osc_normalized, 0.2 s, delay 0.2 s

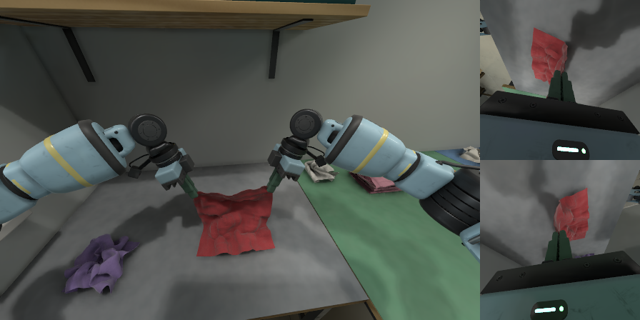R 565 -138 160, -6 34 -94, -100 0 6, 2. L 564 93 162, -6 -34 -94, 100 0 -6, 2. Base. Head -6 34. Camera 222 -9 504, 82 -8 -57, -10 -99 0

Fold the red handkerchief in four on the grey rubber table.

[0.076, -0.005, -0.075, -0.003, -0.032, 0.003, 1.00, 0.075, -0.001, -0.072, -0.002, -0.027, -0.002, 1.00, 0.000, 0.000, 0.000, 0.000, 0.000]
